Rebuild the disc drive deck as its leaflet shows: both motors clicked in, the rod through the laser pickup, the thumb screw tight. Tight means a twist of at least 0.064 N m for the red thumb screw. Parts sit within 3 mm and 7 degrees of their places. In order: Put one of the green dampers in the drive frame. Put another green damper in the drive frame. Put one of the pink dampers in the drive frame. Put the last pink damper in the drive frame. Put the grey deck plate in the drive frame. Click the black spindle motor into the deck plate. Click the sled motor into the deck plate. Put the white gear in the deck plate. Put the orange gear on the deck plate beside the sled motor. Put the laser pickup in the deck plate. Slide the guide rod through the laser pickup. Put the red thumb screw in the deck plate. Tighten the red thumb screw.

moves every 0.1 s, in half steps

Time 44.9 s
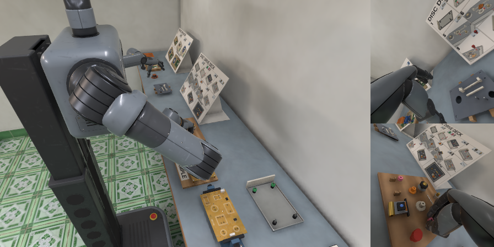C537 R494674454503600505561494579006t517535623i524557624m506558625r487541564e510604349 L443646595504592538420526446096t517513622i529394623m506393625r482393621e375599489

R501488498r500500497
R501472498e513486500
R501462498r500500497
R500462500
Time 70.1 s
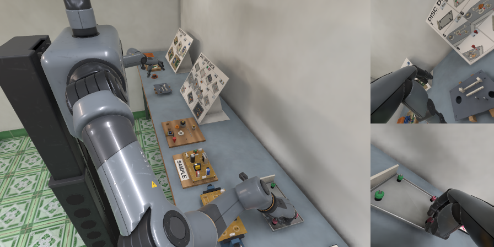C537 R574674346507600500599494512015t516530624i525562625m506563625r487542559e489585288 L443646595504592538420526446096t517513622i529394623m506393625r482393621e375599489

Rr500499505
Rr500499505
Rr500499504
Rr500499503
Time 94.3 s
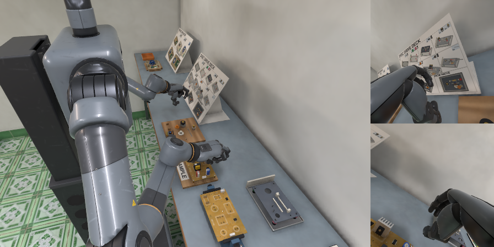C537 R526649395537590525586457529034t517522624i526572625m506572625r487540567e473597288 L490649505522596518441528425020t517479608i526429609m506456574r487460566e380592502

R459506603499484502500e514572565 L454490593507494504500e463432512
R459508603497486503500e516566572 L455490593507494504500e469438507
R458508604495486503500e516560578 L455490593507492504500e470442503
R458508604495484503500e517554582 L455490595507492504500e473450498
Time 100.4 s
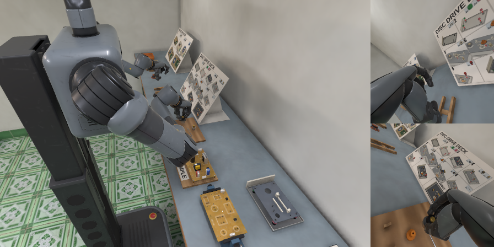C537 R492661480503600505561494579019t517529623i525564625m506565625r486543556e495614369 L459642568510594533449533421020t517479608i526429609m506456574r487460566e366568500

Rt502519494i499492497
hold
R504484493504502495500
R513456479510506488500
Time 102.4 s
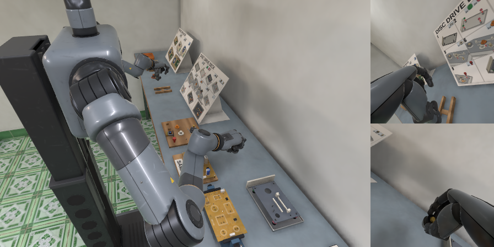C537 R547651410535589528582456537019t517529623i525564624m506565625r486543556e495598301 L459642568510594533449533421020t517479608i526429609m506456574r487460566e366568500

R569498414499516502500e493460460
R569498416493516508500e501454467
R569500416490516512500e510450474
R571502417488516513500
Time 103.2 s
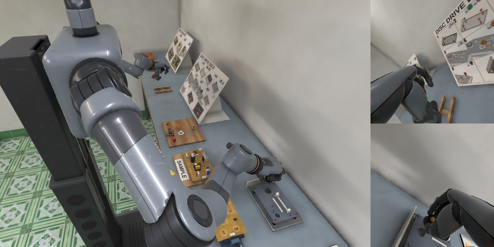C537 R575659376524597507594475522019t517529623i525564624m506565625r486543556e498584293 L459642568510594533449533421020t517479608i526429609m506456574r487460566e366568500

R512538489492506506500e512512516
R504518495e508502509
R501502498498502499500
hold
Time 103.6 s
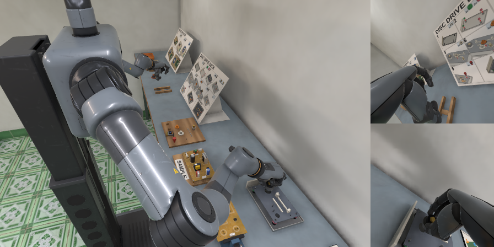C537 R576662375523597504595477520019t517529623i525564624m506565625r486543556e500586296 L459642568510594533449533421020t517479608i526429609m506456574r487460566e366568500

hold
R498504499
R497508497
R497510497
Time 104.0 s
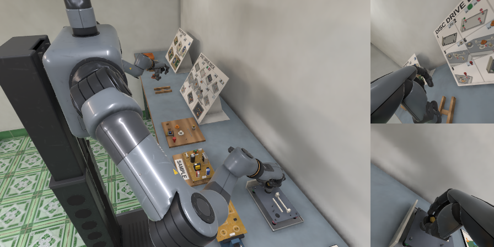C537 R575664374523597504595477520019t517529623i525564624m506565625r486543556e499586296 L459642568510594533449533421020t517479608i526429609m506456574r487460566e366568500

R498512499
R500512500
R500508500
R498504499
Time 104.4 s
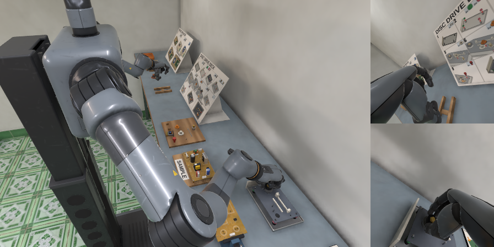C537 R575666374523597504595477520019t517529623i525564624m506565625r486543556e499588296 L459642568510594533449533421020t517479608i526429609m506456574r487460566e366568500

R496504499
R496502499
R496502499499498504500
R502502501497498516500
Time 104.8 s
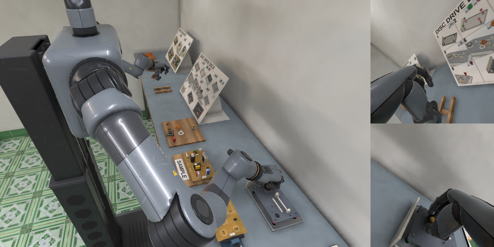C537 R574666374520598504596479521019t517529623i525564624m506565625r486543556e499588296 L459642568510594533449533421020t517479608i526429609m506456574r487460566e366568500

R510502503495500524500
R511502503496500522500
R508500502497500516500
R504498501
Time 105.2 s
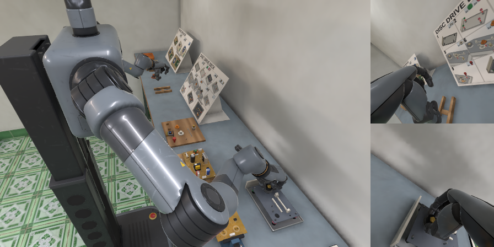C537 R576667375506600501598493521019t517529623i525564624m506565625r486543556e504584298 L459642568510594533449533421020t517479608i526429609m506456574r487460566e366568500

R502498501499500502500
hold
hold
R500506500t503523493i499491498m500486494
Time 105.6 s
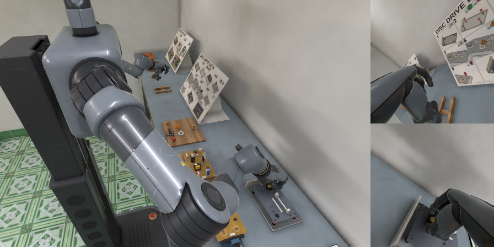C537 R576667375506600501598494521019t517529623i525564624m506565625r486543556e504584299 L459642568510594533449533421020t517479608i526429609m506456574r487460566e366568500

R500512500t504532487i499486496m500481491r500500501
R500516500t505534486i499485495m500481490
R501514498t504534485i499484494m500480490
R499516498
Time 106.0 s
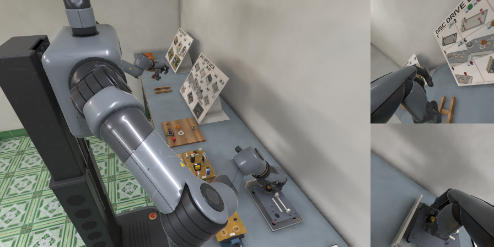C537 R576669375507600501597493521018t517529623i525563624m506564624r486543557e504585299 L458642568510594533449533421020t517479608i526429609m506456574r487460566e366568500

R501520498
R501526498
R499530498
R499528498t504536485i499484494m500483493r500500499
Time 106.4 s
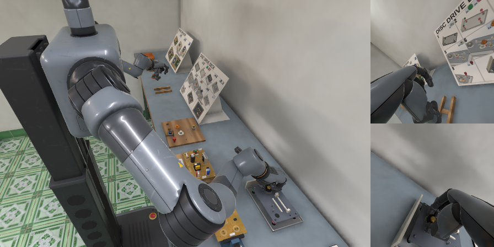C537 R576669375507600501597492521018t517529623i525562624m506564624r486543557e504586300 L458642568510594533449534421020t517479608i526429609m506456574r487460566e366568500

hold
hold
R499520496
R499512496e502496499
R499506498
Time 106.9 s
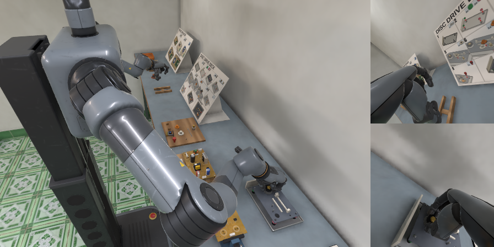C537 R576669375507600501597493521018t517529623i525562624m506564624r486543556e504586300 L458642568510594533449533421020t517479608i526429609m506456574r487460566e366568500

R499500498
R499496498
R501494498
Rt503529489i499487496m500485494r500501500
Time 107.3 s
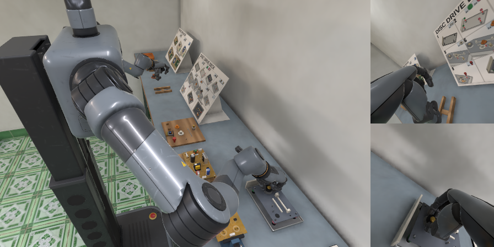C537 R576668375506600501598494521018t517529623i525563624m506565625r486543556e504585299 L459642568510594533449533421020t517479608i526429609m506456574r487460566e366568500

R500496500t502525491i499489496m500486494
hold
R500498500
hold
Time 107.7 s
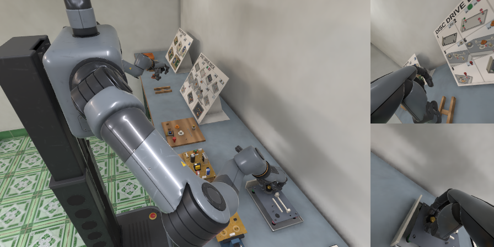C537 R576668375506600501598494521018t517529623i525563624m506565625r486543556e504584299 L459642568510594533449533421020t517479608i526429609m506456574r487460566e366568500

R500502500
R500506500t502520494i499491497m500489496
R500506500t500507498i500497499m500496499
Rt500499500i500501500m500501500
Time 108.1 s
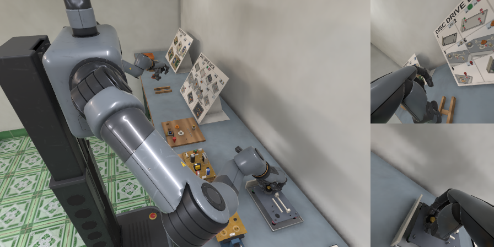C537 R576669375506600501598494521020t517528623i525564624m506565625r486543556e504585299 L459642568510594533449533421020t517479608i526429609m506456574r487460566e366568500

Rt500499500i500501500
Rt500499500i500502500m500502500
Rt500498500i500502500m500502500
Rt500495500i500505500m500505500r500499502
Ri500505500r500498505
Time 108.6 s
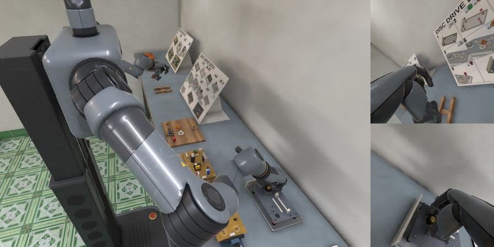C537 R576669375506600501598494521029t517524624i525568624m506570625r486543557e504585299 L459642568510594533449533421020t517479608i526429609m506456574r487460566e366568500

Rt500498500i500503500m500502500r500497506
Rr500498507
Rr500499505
R500492500r500500504
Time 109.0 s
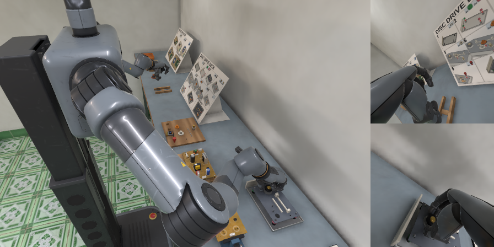C537 R576669375506600501598494521031t517523624i526570624m506571625r487540564e504585299 L459642568510594533449533421020t517479608i526429609m506456574r487460566e366568500

R500484500
R500476500
R497472503t500503500i500498500m500497500
R485458516506496493500t500505500i500496500m500494500
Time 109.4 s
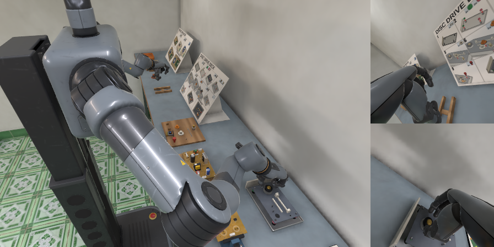C537 R576663375507600502597493521028t517524624i526569624m506569625r487540566e504583298 L459642568510594533449533421020t517479608i526429609m506456574r487460566e366568500

R471450535513492485500
R451460560516488480500t500504500i500496500m500495500e481512488
R439478580518486476500t500504500i500496500e479536502
R433492591518486476500t500507498m500496498e478554512
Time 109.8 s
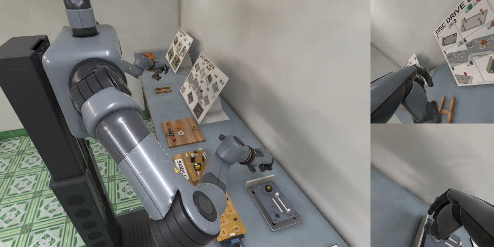C537 R565656389522597515593475528018t517529624i525564624m506563625r487540566e500585296 L459642568510594533449533421020t517479608i526429609m506456574r487460566e366568500

R433500593516486480500t500501500i500499500m500499500e480562523
R433504593508486486500t500505499i500498500m500497499e492558535
R435502593502486492500t501513496i499494498m500494498r500500497e503548545
R434502595499486498500t500501500i500499500m500500499r500500501e509544553
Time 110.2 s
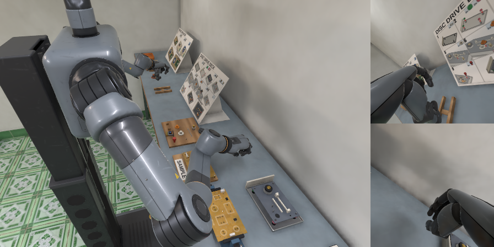C537 R551656410528593522587466536003t518539621i525560623m506558623r487540565e499597303 L459642568510594533449533421020t517479608i526429609m506456574r487460566e366568500

R437502594497486497500t499495502i500502501m500503501r500500501e512542558
R437500594497486497500m500505502e511540562
R435500593498486499500e509536567
R435500593498486499500t500498500e508534571
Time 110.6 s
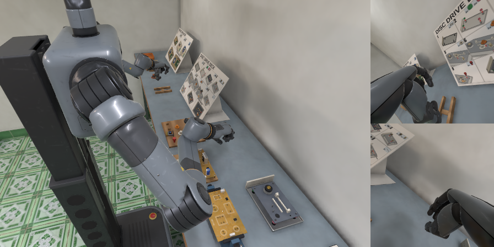C537 R537656430527593523582465545015t516531624i525563625m506563625r487540567e501606316 L459642568510594533449533421020t517479608i526429609m506456574r487460566e366568500

R435500591497488497500e507532575
R437500592494488500500e505528581
R437500594490486505500e505520587
R436500596486486512500e507514596
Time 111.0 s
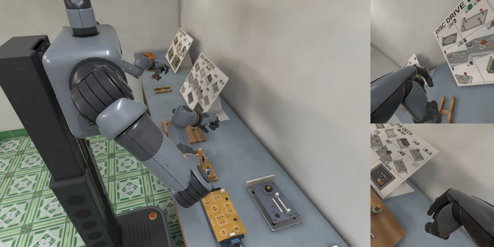C537 R524656450524595520578469555016t517530624i525563625m506563625r487540567e502612334 L459642568510594533449533421020t517479608i526429609m506456574r487460566e366568500

R438500594483486516500e505506602
R442504589482486520500e501500601
R449510581482488520500e495496593
R461522559485490516500e493496573
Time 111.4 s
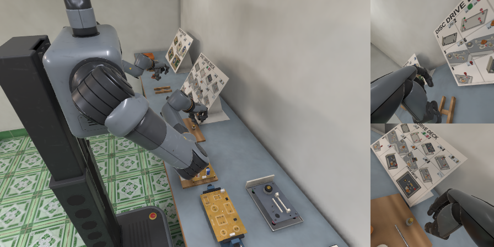C537 R511658468509599508575488565016t517530624i525563625m506563625r487540567e502612356 L459642569510594533449533421020t517479608i526429609m506456574r487460566e366568500

R474528538490492514500
R489520517
R496506505499498502500
R500500500
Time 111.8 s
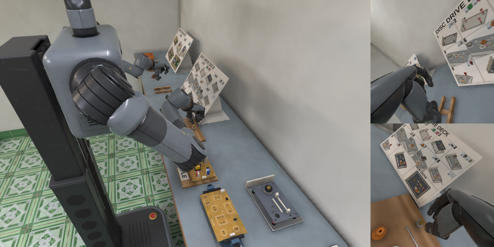C537 R509661472504600505574494567016t517530624i525563625m506563625r487540567e501612362 L459642568510594533449533421020t517479608i526429609m506456574r487460566e366568500

R501500498500500500500
R500504500
R496522507
R490540514
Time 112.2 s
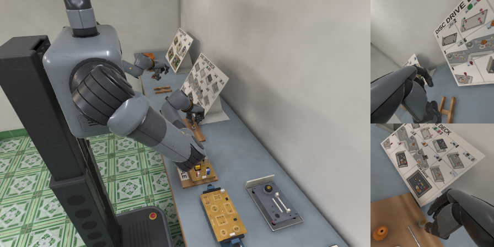C537 R508665473504600504574494567016t517530624i525563625m506563625r487540567e500612363 L459642568510594533449533421020t517479608i526429609m506456574r487460566e366568500

R493542510
R497532503
R501518498
hold
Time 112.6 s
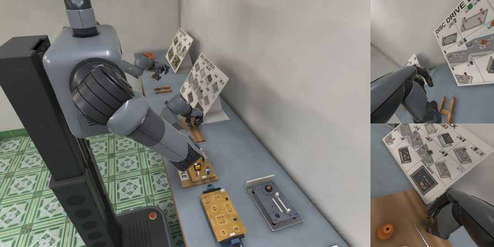C537 R507670474504600504574494567016t517530624i525563625m506563625r487540567e498614365 L459642568510594533449533421020t517479608i526429609m506456574r487460566e366568500

hold
Rt500503500i500496500m500497500
R500500500t500505500i499494500m500495500
Rt500505500i499494500m500495500
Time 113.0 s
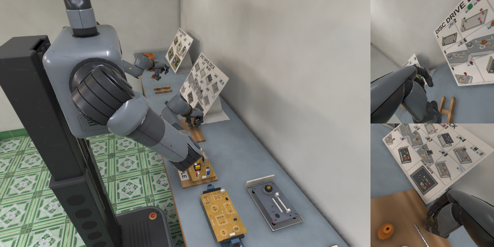C537 R507670474504600505574494567009t517534624i525559625m506560625r487540567e498614365 L459642568510594533449533421020t517479608i526429609m506456574r487460566e366568500

Rt500505500i499493500m500495500
Rt500505500i499493500m500499500
Rt500502499i500498499m500498499
Rt501507498i500497498m500496498r500500498
